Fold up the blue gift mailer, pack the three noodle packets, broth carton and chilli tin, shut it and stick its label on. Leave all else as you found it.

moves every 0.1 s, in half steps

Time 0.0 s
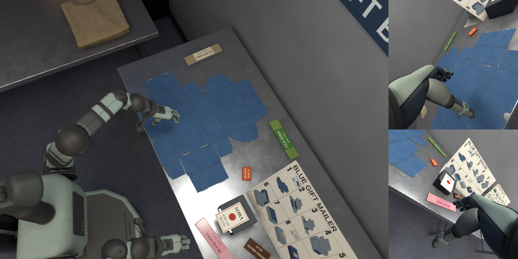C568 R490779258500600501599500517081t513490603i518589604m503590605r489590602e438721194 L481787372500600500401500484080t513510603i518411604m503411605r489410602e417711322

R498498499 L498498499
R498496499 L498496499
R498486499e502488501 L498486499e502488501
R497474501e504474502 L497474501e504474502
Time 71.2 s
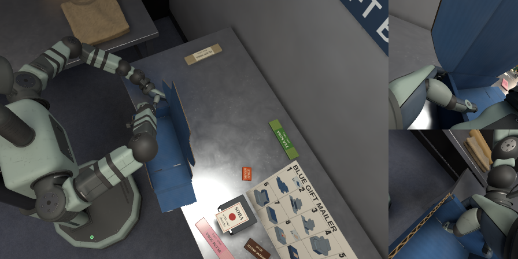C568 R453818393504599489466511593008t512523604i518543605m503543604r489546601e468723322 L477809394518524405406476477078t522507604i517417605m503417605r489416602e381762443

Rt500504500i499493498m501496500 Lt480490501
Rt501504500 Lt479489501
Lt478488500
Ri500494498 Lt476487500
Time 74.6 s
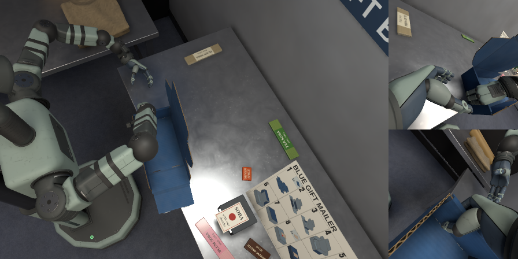C568 R454818393504599489466512593007t514521604i518540605m504541605r489546601e468722322 L451800426514521403413456478073t513504605i517418605m503418605r490417602e359747450

Rt500499500i500501500m500501500 Lt500492500i500509500m500509500r500507500
Rr500501500 Lt500490499i500510500m500510500r500510500
Rt500499500i500502501m500502500r500502500 Lt500491499i500505500m500505500r500506500
Rm500502500 Lt500498500i500505500m500505500r500505500
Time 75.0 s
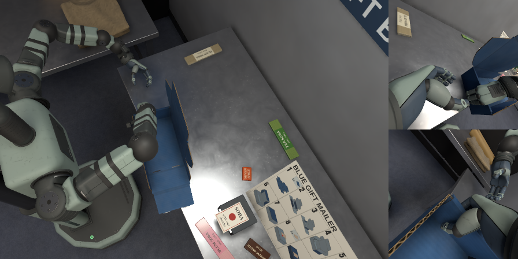C568 R454818393504599489466512593010t514519604i518541605m504542605r489547601e468722322 L451800426514521403413456478052t513493604i517428605m503428605r490426602e359747450

Rt500497500i500505501m500504500r500504500 Lt500497500r500504500
Rt500494500i500511500m500510500r500509500 Lt500496500m500502500
Rt499490500i500520499m500514500r500512501 Lt500499500r500501500
Rt499487500i500522499m500515501r500513501 Lt500498500i500502500m500501500r500501500
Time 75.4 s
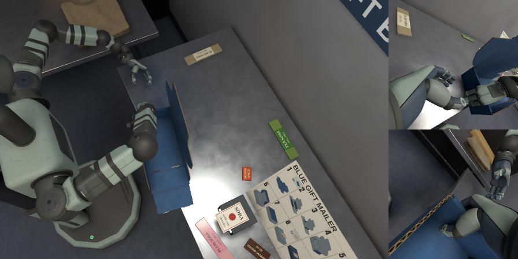C568 R454818393504599488466512593029t513512604i518554605m504553604r489557602e468722322 L451800426514520403413456478048t513491604i517430605m503430605r490429602e359747450

Rt499488499i500515499m500513501 Lt500501500i501500500m500500501
R499498497t499491499i500506500 Lm500500501
R499488497t499497499m499504500 L497496496506506496500i500499500m500499500
R499454497t500503501 L491486487527528482500m500500499
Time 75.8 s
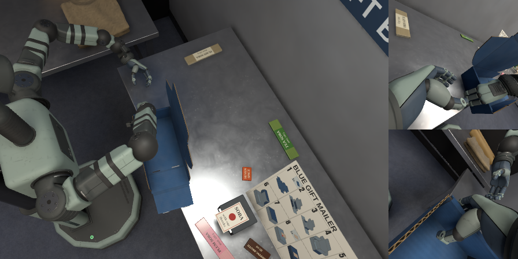C568 R454816393504599488466512593048t512503603i518564605m504563605r489563602e467722322 L450799425510524404411459481048t513491604i518431605m503430606r490430602e359747450

R501418498t500506501i500499500 L483478474544548468500
R499404497t500506501 L480474468554556461500
R501408489t500505500 L478474467555558460500
R513432460505502503500t500504500e514460442 L477474469555560460500
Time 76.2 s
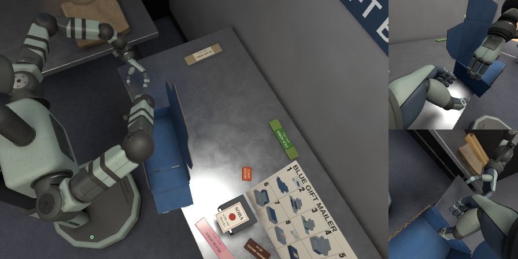C568 R454796392504599489466512593042t512509604i518563605m503563605r489564602e466708317 L445795420485561422401490511049t513492604i517430605m503430605r490430602e362739451

R527458429512502503500t500504500e534478410 L478474467554558461500
R537476405515502505500e537486389 L479476465554558461500
R540482393515504505500t500503500e534496377 L476476466555560460500
R539486390516504508500t500503500 L474476466555558460500
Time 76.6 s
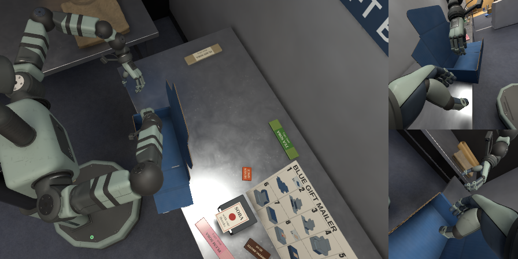C568 R462791371500600501468500595038t513513604i518563605m503563605r489564602e473704293 L441791414482591463415505553049t513492604i517430605m503430605r490430602e363732451

R538488392516504508500t500503500 L473478465554556461500
R538488392515504505500 L481484460547554467500
R540488393514506509500 L496492452538548472500
R537492394509514518500 L525502434525538481500
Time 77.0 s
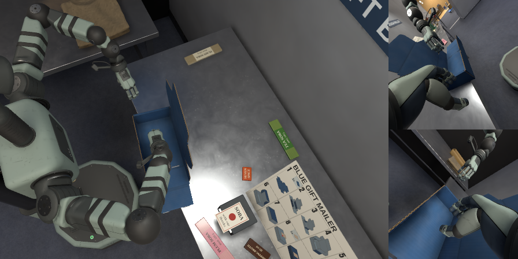C568 R471789348494599512474487596036t513515604i518563605m503563605r489564602e473707263 L439789406499600498442501581049t513492604i517430605m503430605r490430602e363726450

R534496397503524530500 L549512421511530492500e591492490
R530502399493536548500 L561518414502524496500e607502480
R525506401486546562500 L564518413501522498500e608502474
R521506401482552569500 L564518413501522498500e612502460
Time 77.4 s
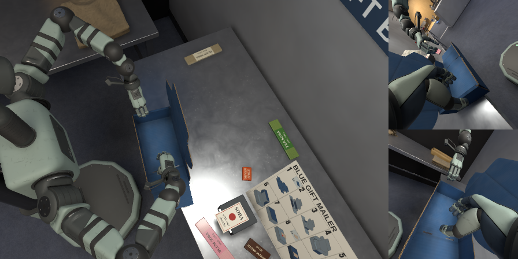C568 R477789326461591514508488599036t513515604i518563605m503563605r489564602e466715241 L453793387501600501459499591049t513492604i517430605m503430605r490430602e385725446

R517508400480552570500 L561518414499520497500e605508453
R517510400480552570500e466544446 L556524420499520497500
R517512400480552570500 L549536435501516498500
R517512400480552570500 L533556463501510498500
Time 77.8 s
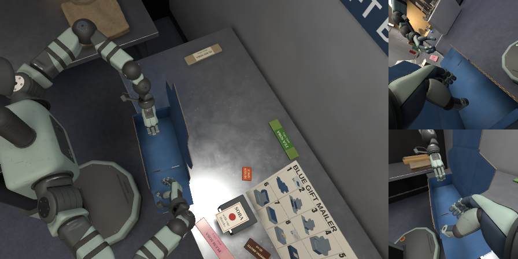C568 R480791304426562527546517587036t513515604i518563605m503563605r489564602e458724228 L465800371502600501471499596049t513492604i517430605m503430605r490430602e406727435

R514510409482548565500 L519574487
R505504447488528539500 L511588501
L509584504
L505564504
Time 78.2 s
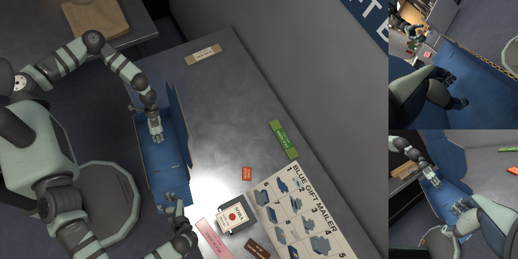C568 R481791294419545537554534577036t513515604i518563605m503563605r489564602e453728223 L468818370503600501472500596049t513492604i517430605m503430605r490430602e412737431

L501544503
L497532501e503528495
L496524498
L494520504
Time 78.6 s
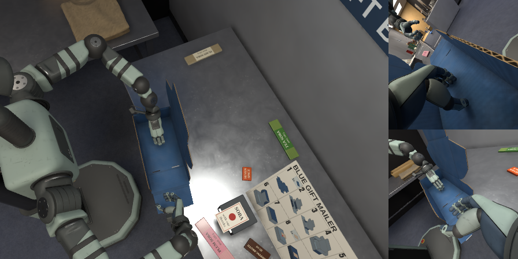C568 R481791294419545537554534577036t513515604i518563605m503563605r489564602e454728224 L468822370504600500472501596048t512492604i517433605m503430605r490430602e412741430

L494520504t500499500
Li501496500
Lt500498500
Li501495501
hold
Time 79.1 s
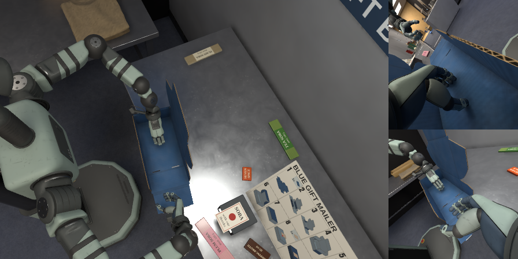C568 R481791294419545537554534577036t513515604i518563605m503563605r489564602e454728224 L469823370504600501472501596048t513492604i518433604m503430605r490430602e412741429

R498498504 L494520504
R500500504 Lt500497500i500494501
Lt500497501
Li500493501
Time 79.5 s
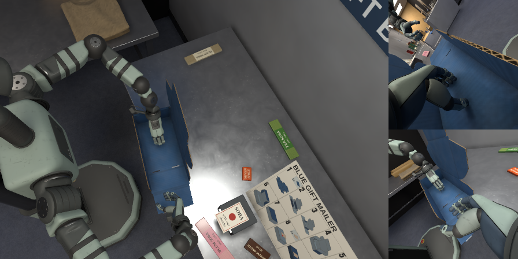C568 R481791295419545537554534577036t513515604i518563605m503563605r489564602e454728224 L469822370504600500472501596048t513492604i518432605m503430605r490430602e412742430

Lt499497501
Li500492500
R499498502t504502500i500503501m500501500 Li500492500
Rt524514498i501517499m500511502r500504500
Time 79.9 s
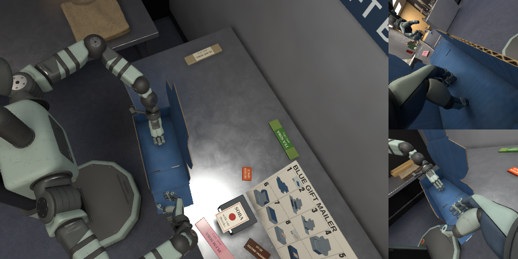C568 R481791295419545537554534577036t515516605i518565606m503564605r489564602e454728224 L469822370504600501472500596047t513491605i518432605m503430605r490430602e412741429

Rt541532488i502535493m500532501r499520500 Lt499498500i500492501
Rt541548474i504549479m500550492r498537495 Li500491500
Rt519555463m501548484r496548484 Lt499498499
Rt496546467i502519487m501534480r497538481
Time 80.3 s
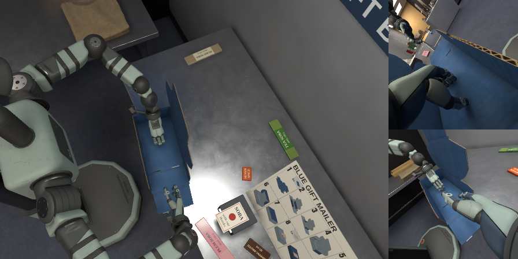C568 R481791295419545537554534577035t561568576i521614588m503616597r487607595e454728224 L469822370504600500472501596047t513491605i518431605m503430605r490430602e412741430

Rt488527480i501508493r498518488 Li500491500
Rt493511491i501505495m500508492r499507493 Li500490500
Rt493504499m500504496r500504495
R518512509498510504500t496502500
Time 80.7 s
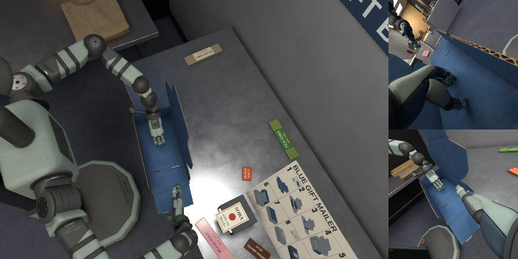C568 R481791295419545537554534576025t550586563i522620582m504629586r485620583e454728224 L468822370504600500472501596047t513491604i518431605m503430605r490430602e412742430

R550534526496528509500i500501499
R569546542494538513500 L496522500i500490500
R569548555493536510500
R547540569495526506500
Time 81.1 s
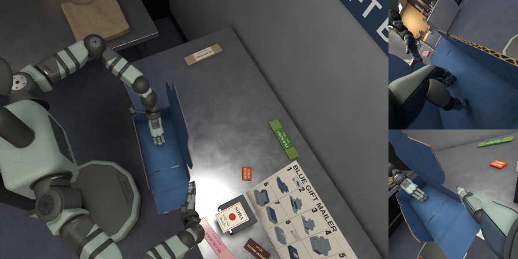C568 R495801306426541554568543560025t547587563i522620581m504629585r485622582e462730231 L469822370504600500472501596047t513491604i518431605m503430605r490430602e412742430

R515528585499514502500t501500500 Lt499499500i500489500
R481514567 Lt499499501
R450508521503500499500
R430506493504498500500t498501500
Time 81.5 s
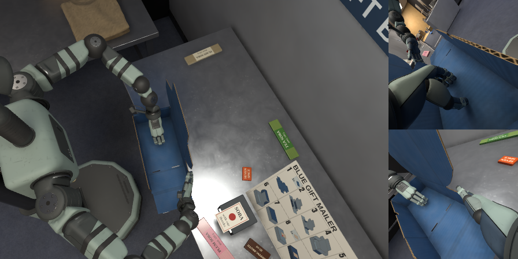C568 R489804316428540557569542558026t548587563i522620581m504629585r485622581e465732235 L469822371504600500472501596047t513490605i518430605m503430605r490430602e412741430

R423508494509496500500t497501500 Lt498500501
R425510513511492501500 Lt498500500
R434512535510492503500t499500500 Li500489500
R452508559508496502500t501500500e521516521 Lt499501500i500494500
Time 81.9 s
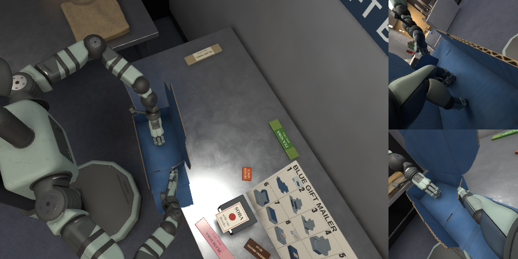C568 R474806320425535556566538564025t545588563i523622580m504629585r485622581e462734231 L469822370504600500472501596049t513491605i517429606m503430605r490430602e412741429

R467504578506500501500e531516537 Lt500496499i500502500m500502500e502514496
R491502584502506501500i500498502e537512549 Lt500494499i500504499
R518502584500508500500i500498502
R524502565500508500500 Li500504500
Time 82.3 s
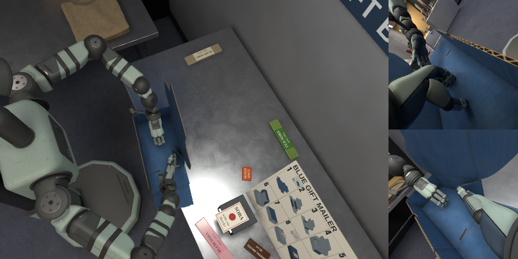C568 R474807338427534560569537562024t547587563i522620582m503629586r485622581e470737241 L469823370504600500472501596049t513493604i518430605m503432605r490430602e413742429

R513500533 Lt500493500i500503500
R494500488500498500500i500501499 Lt500495500
R478496443501494498500 Li500502500m500499500
R480494413500492500500 Lt500496501i500502501
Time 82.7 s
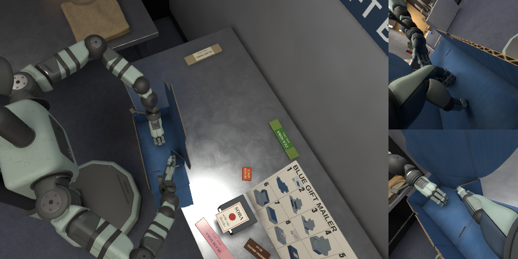C568 R472806332427534559568537563025t547587563i522620581m503629586r485622581e469737239 L469823370504600501472501596049t513493604i518430604m503432605r490430602e413742429

R497488399500492500500 Li500501501
R500488394500490500500 Lt500497501
R482490398500486500500 Lt500496500
R461492401501482498500 Lt500492499i500503500m500501500
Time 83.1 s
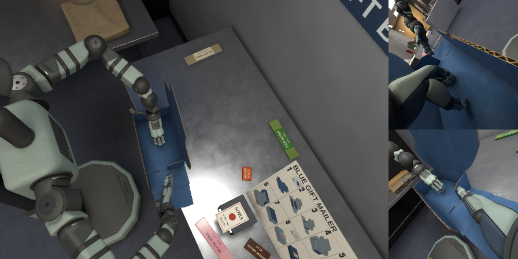C568 R469804309422535553563536569025t547587563i522620581m504629586r485622581e456735225 L469822370504600501472501596049t513493605i518431605m503431605r490430602e413742429

R450492401501480498500 Lt500491499
R440496407500484496500 Li500504500
R430506415502488492500e398552454 L493522505t500493500i500503500
R422518445503494490500 Lt500494500
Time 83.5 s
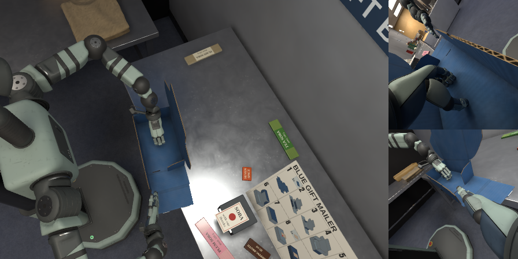C568 R455805289420538546559532574025t547587563i522620581m504629586r485622581e435744213 L469823370504600500472501596049t513493604i518430605m503432605r490430602e412742429

R419528488502498492500 Lt500495500i500502500m500499500
R434526531501498494500 Lt500496501i500502501
R463516560 Li500501501
R505506560
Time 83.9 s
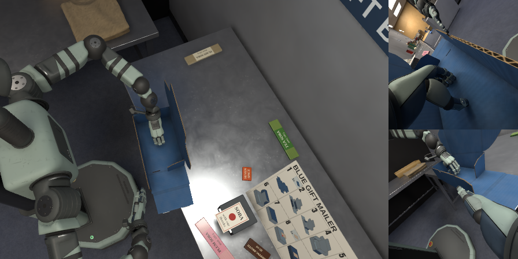C568 R444810297421541546559529575025t547587563i522620581m504629586r485622581e428748211 L469822370504600501472501596049t513492605i518430605m503431605r490430602e413742429

R546500538
R570496529499498502500 Lt500493499i500503500m500501500
R571494541499496502500e621428562 Lt500492499i500504500
R555496557498494499500e610440572 Lt500491499
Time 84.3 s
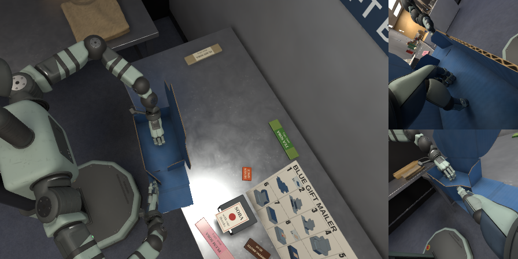C568 R457809305419540543556531577024t547587563i522620581m504627587r485622581e449736220 L469823370504600500472501596049t513493604i518430605m503432605r490430602e413742429

R532498573501494498500e588466575 Lt500492500
R510498576501492498500m500502498e567486568 Lt500494500i500503500
R490498573500486500500i501501499m500501499 Lt500495500i500502500m500499500
R469500560500484500500 Lt500496500
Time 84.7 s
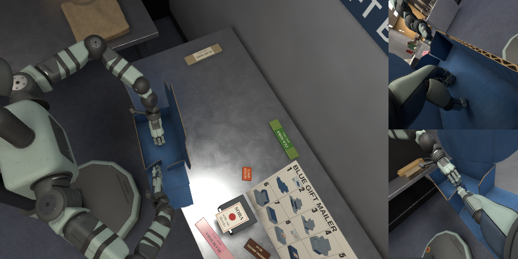C568 R458809320416541535549531582025t547587563i522620581m504630585r485622581e466732236 L469823370504600501472501596049t513493604i518430604m503432605r490430602e412742429

R451502547500484500500m500499501
R455502529501486498500 Li500501501
R476502513i502500500 Lt499497501
R508498493500504500500
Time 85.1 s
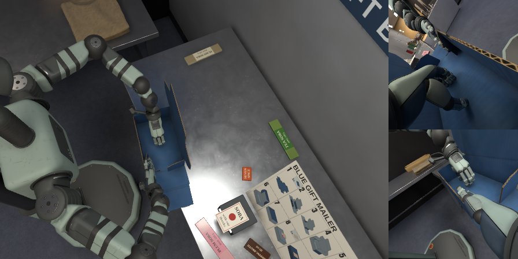C568 R451809325414541529543530585025t547587563i523621580m504629586r485622581e470732242 L469822370504600500472501596049t513492604i518430605m503431605r490430602e412742429

R543494470500514500500 Lt499498500
R556492443500518500500i500499501 Lt500497500
R549488417500516500500 Lt500493499i500503500m500501500
R527488429500512500500
